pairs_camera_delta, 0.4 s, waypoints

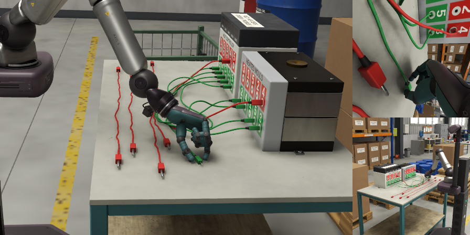R 56 99 1326, 18 92 -34, 95 -7 31, 12, tips 15 28 124, 15 66 125, 6 43 74, -10 40 66, -22 40 59. Base. Camera 574, 5 -93 -36

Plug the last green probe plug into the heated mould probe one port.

position x=+0 y=+1 z=+0 rotation rx=+0.0 ry=+0.0 rz=+0.2 grip=-10 thumb thumb_x=+1 thumb_y=+6 thumb_z=+0 index index_x=+1 index_y=-8 index_z=+0 middle middle_x=+0 middle_y=+0 middle_z=+0 ring ring_x=+0 ring_y=+0 ring_z=+0 little little_x=+0 little_y=+0 little_z=+0 | base forward=+0 left=+0 turn_left=+0.0
